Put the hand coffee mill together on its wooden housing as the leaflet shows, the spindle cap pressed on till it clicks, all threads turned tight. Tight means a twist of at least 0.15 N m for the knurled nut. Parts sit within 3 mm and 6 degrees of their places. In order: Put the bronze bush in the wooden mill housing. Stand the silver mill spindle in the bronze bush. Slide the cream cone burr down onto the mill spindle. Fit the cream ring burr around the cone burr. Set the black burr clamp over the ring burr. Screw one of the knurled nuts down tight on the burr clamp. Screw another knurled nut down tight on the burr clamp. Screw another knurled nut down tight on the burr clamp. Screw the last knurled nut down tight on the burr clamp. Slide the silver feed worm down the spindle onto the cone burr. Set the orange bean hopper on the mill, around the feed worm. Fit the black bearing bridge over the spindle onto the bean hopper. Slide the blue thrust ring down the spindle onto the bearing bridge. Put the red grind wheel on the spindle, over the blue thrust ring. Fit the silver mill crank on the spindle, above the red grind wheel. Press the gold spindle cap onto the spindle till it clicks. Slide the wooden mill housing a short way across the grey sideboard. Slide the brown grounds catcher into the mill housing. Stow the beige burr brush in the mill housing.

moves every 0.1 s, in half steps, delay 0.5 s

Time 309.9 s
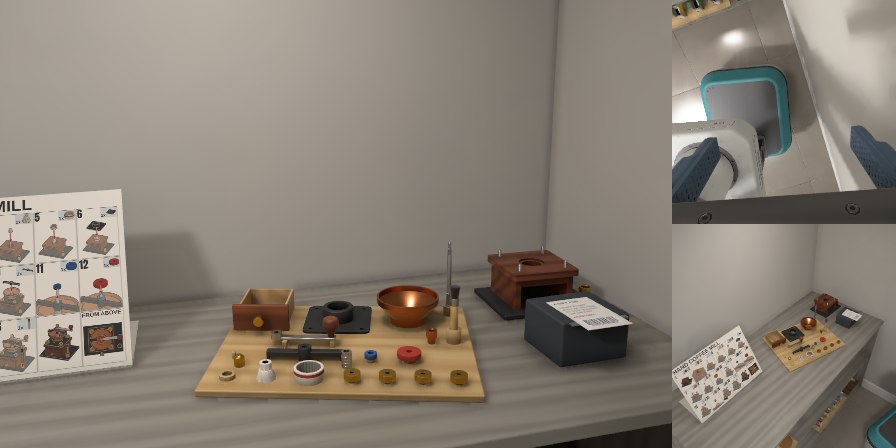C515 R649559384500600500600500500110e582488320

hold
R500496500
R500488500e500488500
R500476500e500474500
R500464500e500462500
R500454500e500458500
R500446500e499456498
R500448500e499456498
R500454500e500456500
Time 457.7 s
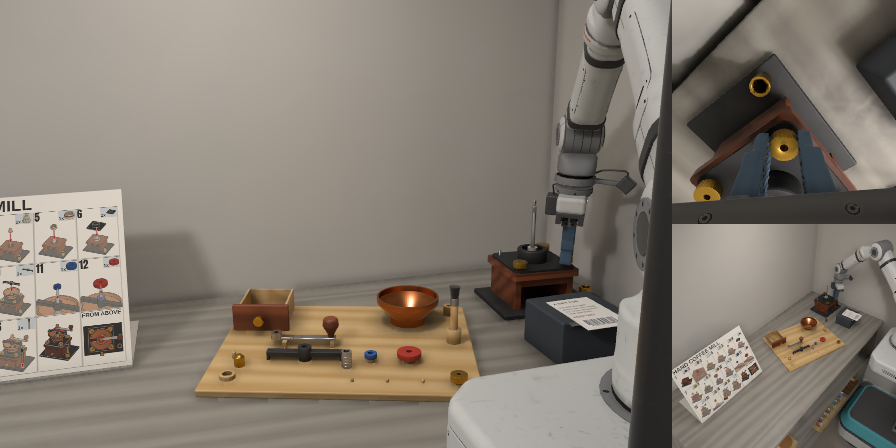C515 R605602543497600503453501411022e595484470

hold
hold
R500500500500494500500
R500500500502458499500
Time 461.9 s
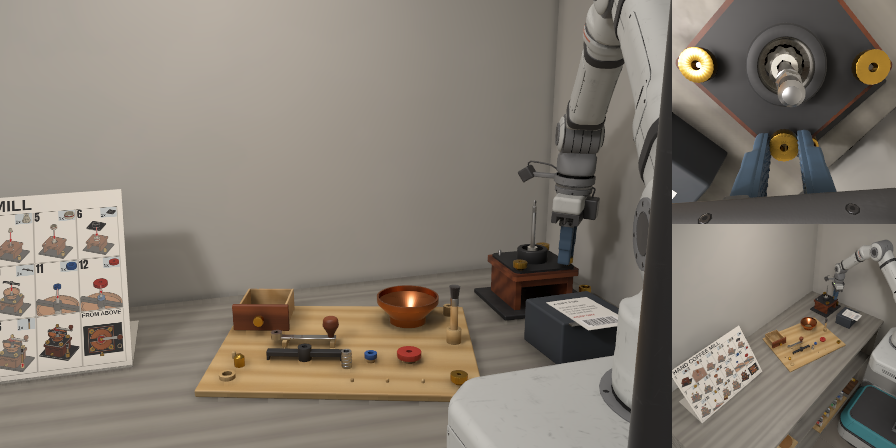C515 R605602543496600503549499587022e595484470

R499498498495602506500
R499498498495602506500
R499498498496604505500
R499498498496604505500
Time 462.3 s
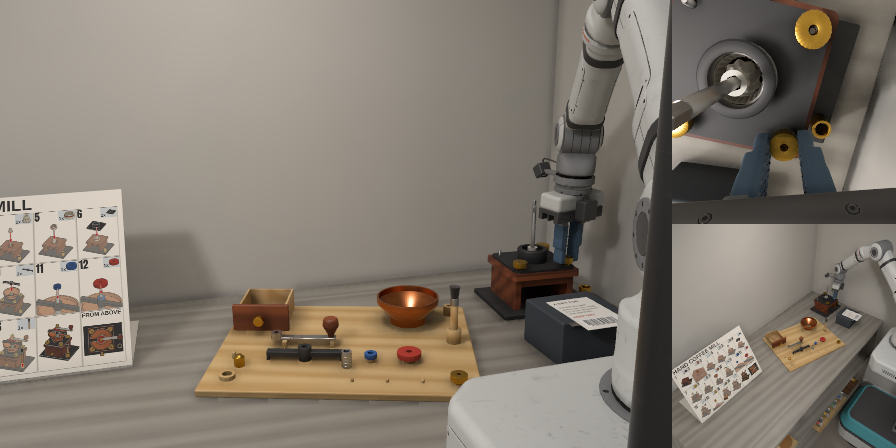C515 R605602543498600503596501529022e595484470

R499498498498602507500
R499498498498602507500
R499498498498602504500
R499498498498602504500
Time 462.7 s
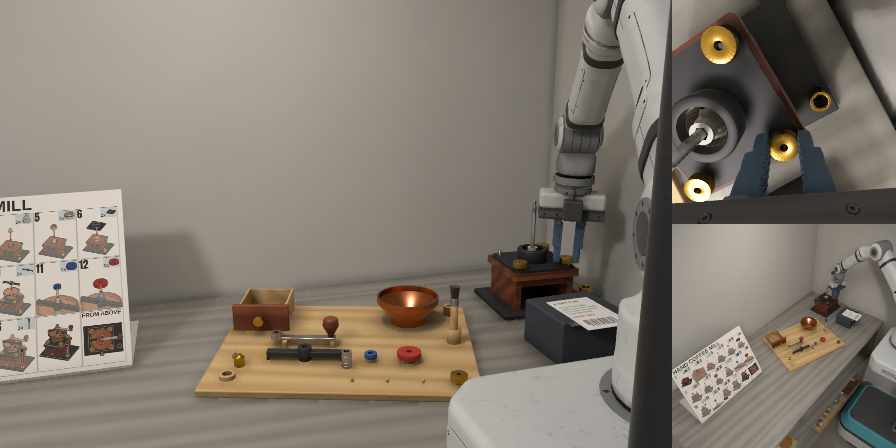C515 R605602543497600502590503456022e595484470

R497498500496602505500
R497498500496602505500
R498498501498602504500
R498498501497602502500
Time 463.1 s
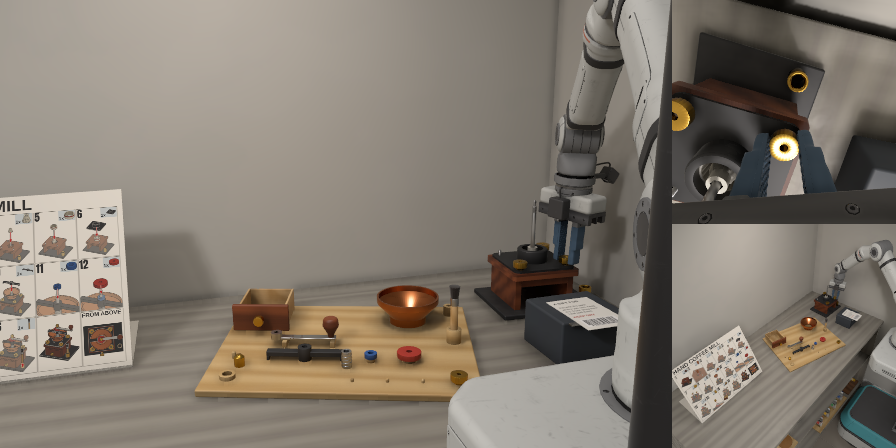C515 R606602543497600502535503407022e595484470

R498498501496602505500
R498498501496604505500
R498498501496604505500
R498498501496596505510
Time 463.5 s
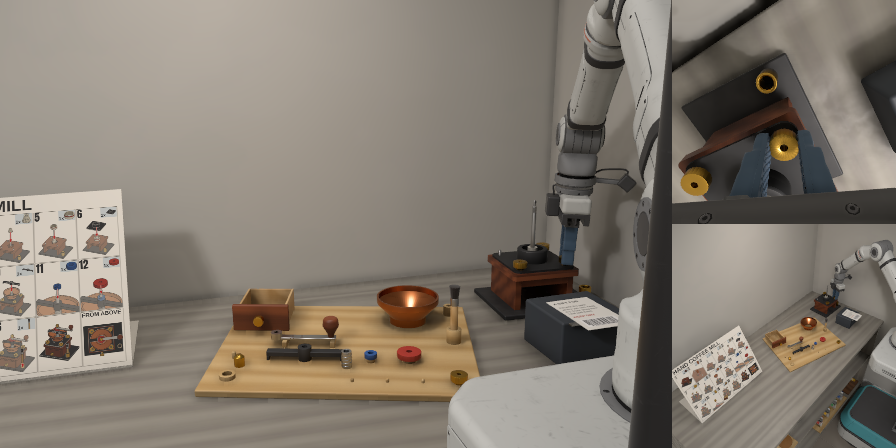C515 R605602543497600503462501407022e595484470

R500498500498560504508
R500498500498522501500
R500500500
R500500500500492500500
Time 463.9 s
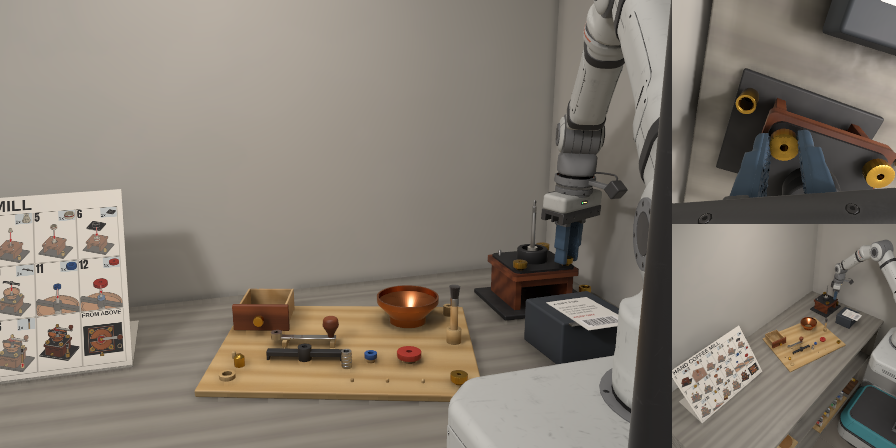C515 R605602543497600503409498459022e595484470

R500500500502458499500
R500500500503420498500
R500500500503402498500
R500500500503398498500
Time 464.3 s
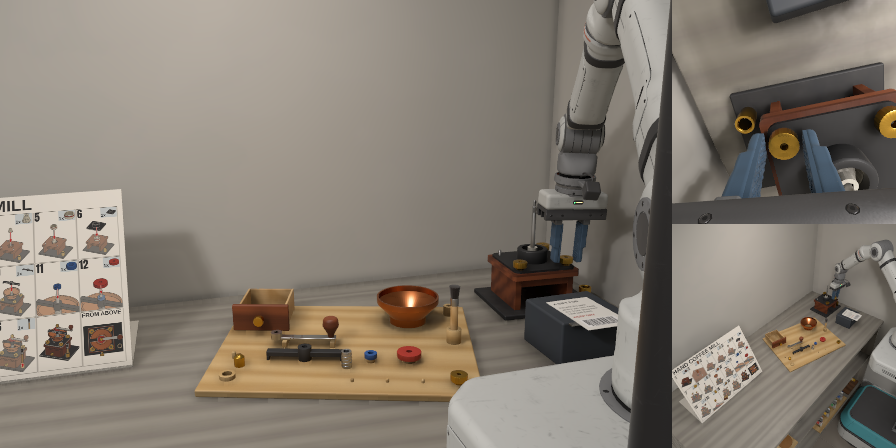C515 R605602543497600503400497494030e595484470

R500500500503398498500
R500500500503398498500
R500500500505398496500
R500498497505398496500
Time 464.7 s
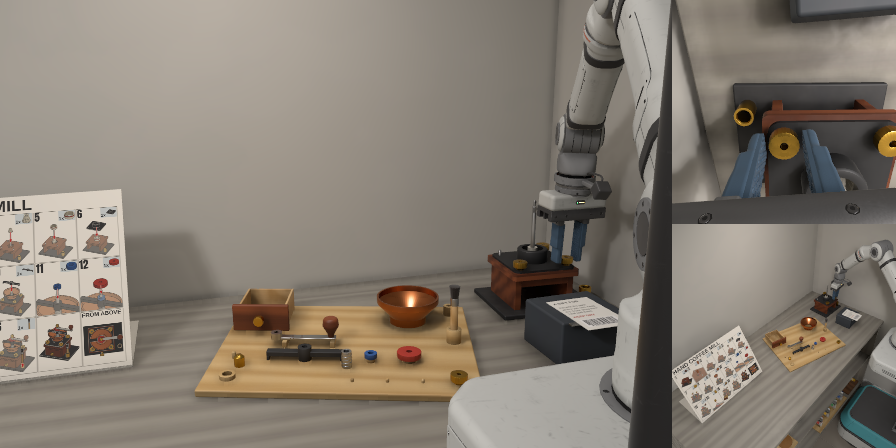C515 R605602543497600503406498465030e595484470

R499498498503398498500
R500498500502398496500
R501500502502398496500
R500500500503396498500
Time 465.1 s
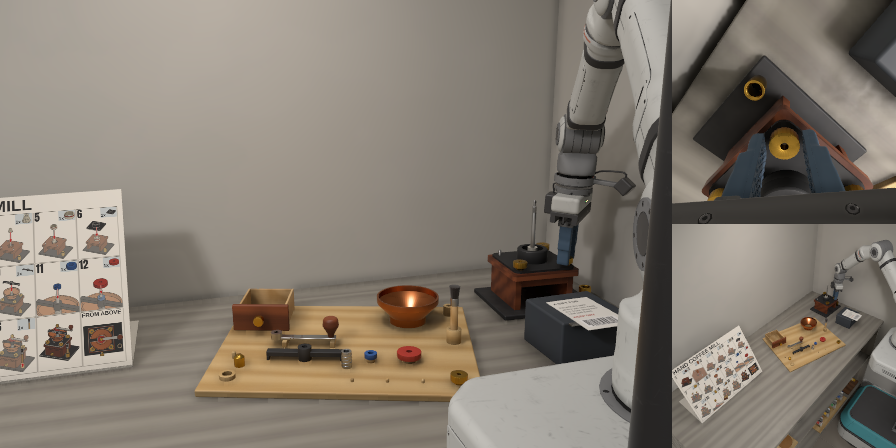C515 R605602543496600502455500411030e595484470

R499500498503396498500
R500500497505398496500
R500500500505398496500
R500500500503398498500
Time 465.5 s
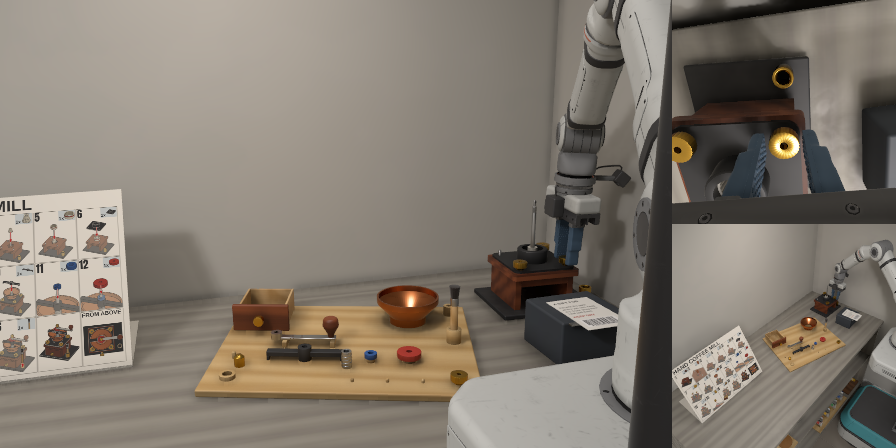C515 R605602543496600502528503404030e595484470

R500500500503398498500
R500500500505398496500
R500498500504398495500
R500498500504398495500
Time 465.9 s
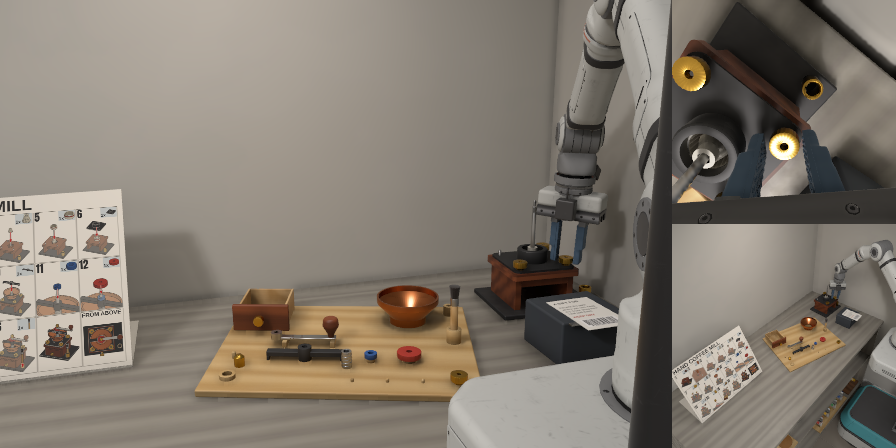C515 R605602543496600503591504458030e595484470

R500500500503398498500
R502500499503404498500
R500500500502440499500
R500498500502478499500
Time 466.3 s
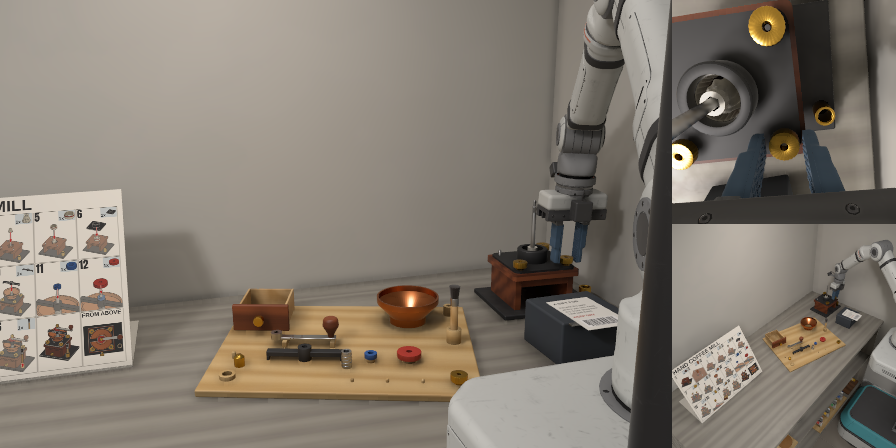C515 R605602543496600503597503523030e595484470

hold
R500500500500500500484
R500500500
hold
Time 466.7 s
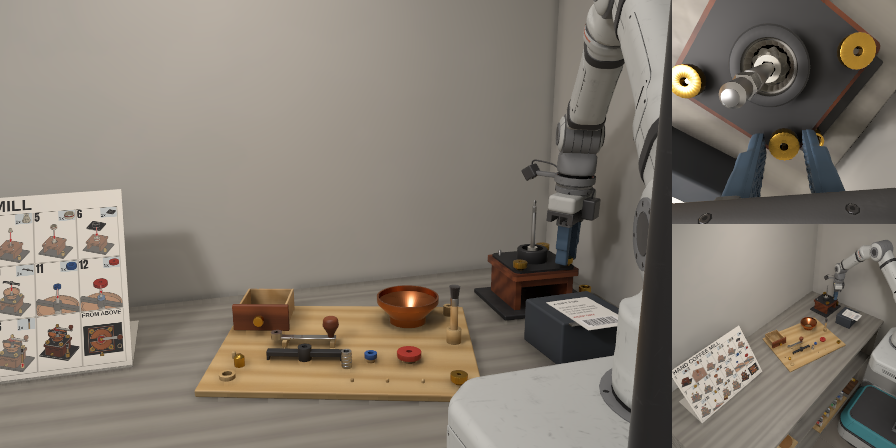C515 R605602543496600502552500585030e595484470

hold
hold
hold
R500500500498542501500
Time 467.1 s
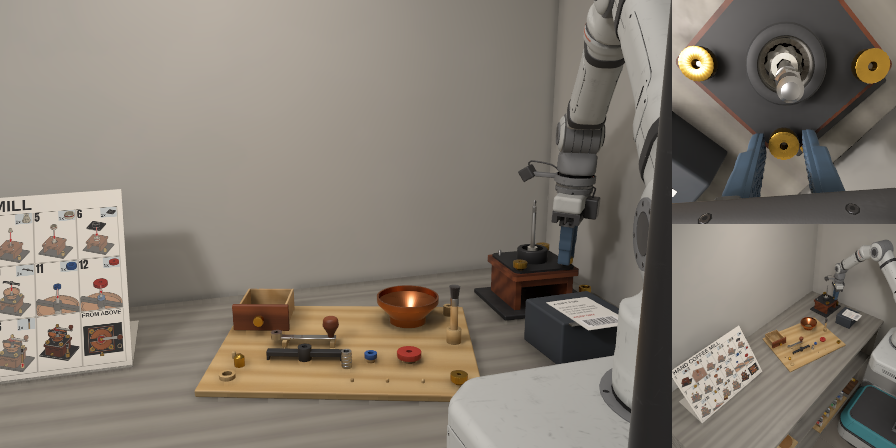C515 R605602543496600503548499587030e595484470

R500500500497584502490
R500498500497602502500
R500498500495602504500
R500498500496602505500
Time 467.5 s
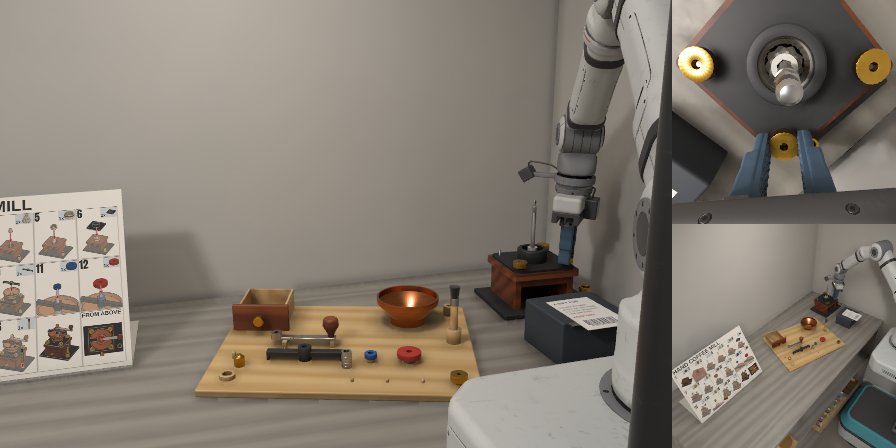C515 R605602543496600502548500587022e595484470

R500498500496602505500
R500498500496602505500
R500498500498602507500
R500498500498602507500
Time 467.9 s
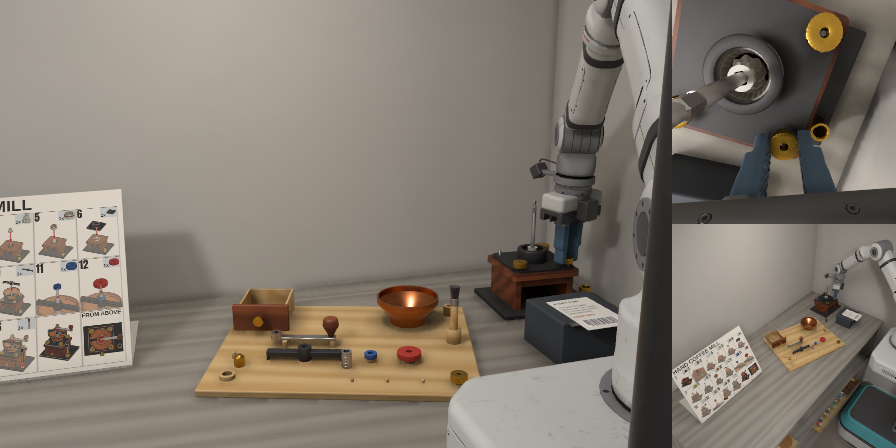C515 R605602543498600503588501547022e595484470

R500498500498604507500
R500498500496604505500
R500498500498602504500
R500498500498602504500
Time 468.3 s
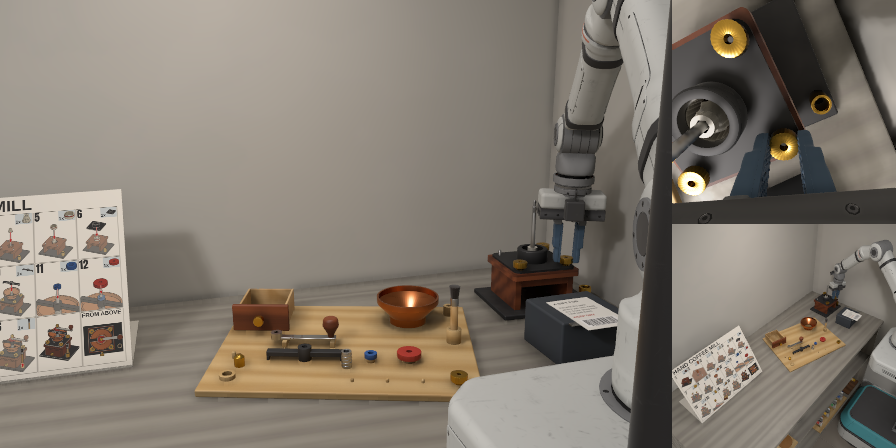C515 R605602543498600502597503474022e595484470

R500498500498602504500
R500498500498602504500
R500498500498602504500
R500498500496602505500
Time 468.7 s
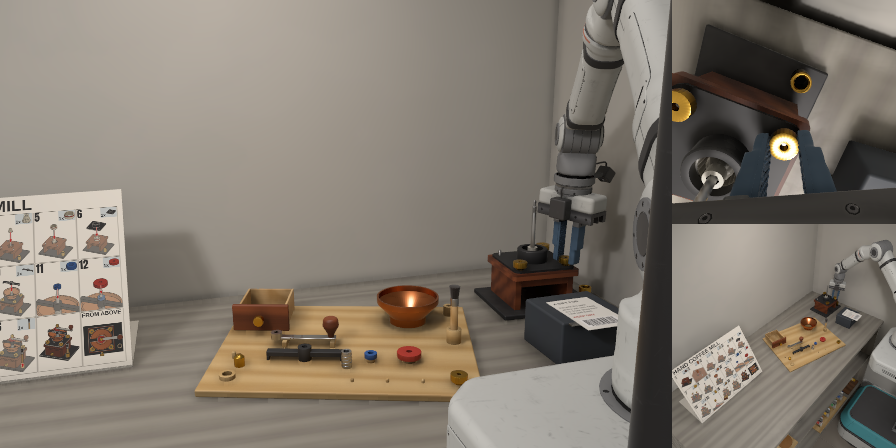C515 R605602543497600502544503410022e595484470

R500498500496602505500
R500498500497602502500
R500498500497602502500
R500498500496602505500
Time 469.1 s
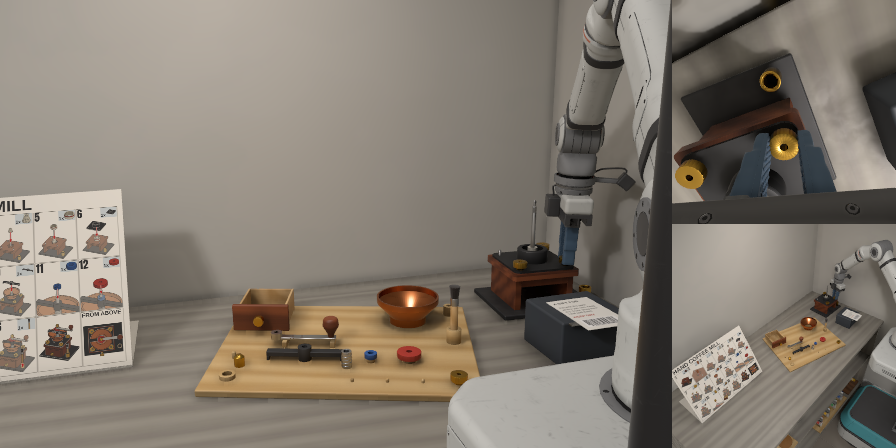C515 R605602543497600503480502402022e595484470

R500498500496596505510
R500498500497562502508
hold
hold
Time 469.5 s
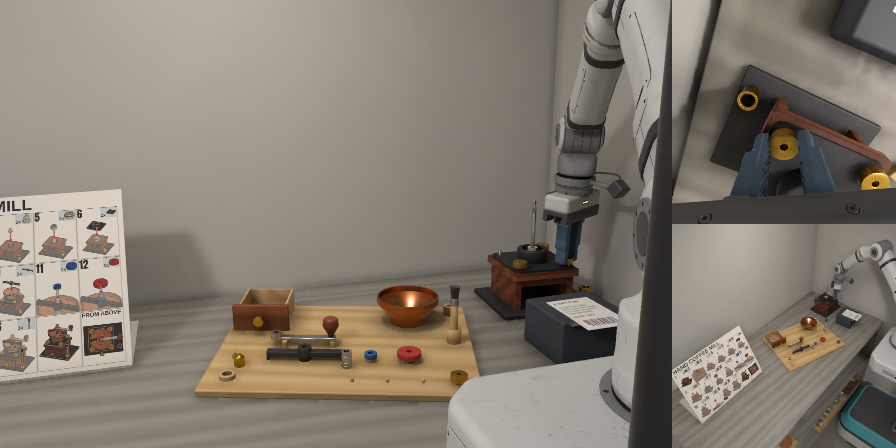C515 R605602543497600503419499442022e595484470

R500500500500494503500
R500500500500458500500
R500500500503420498500
R499502498505402496500
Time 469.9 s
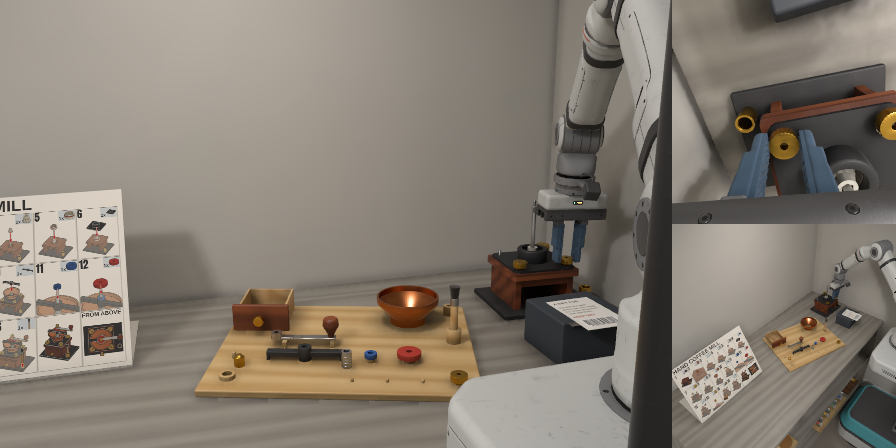C515 R605602543497600503400497494030e595484470

R499500498503398498500
R500500500503398498500
R500500500503398498500
R500500500505398496500
